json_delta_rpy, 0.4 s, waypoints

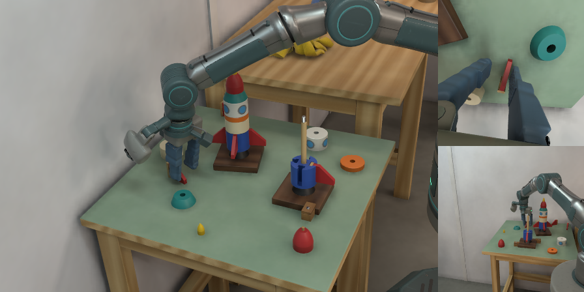R 731 324 29, 17 -6 -98, 33 94 0, 38. Base. Camera 151 1320 823, 36 -77 -54, -92 -38 -7

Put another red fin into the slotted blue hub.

{"arm": {"position": {"x": 1.4, "y": -3.9, "z": -11.8}, "grip": 0.20}, "base": {"forward": 0.1, "left": -0.1, "turn_left": 0.0}}
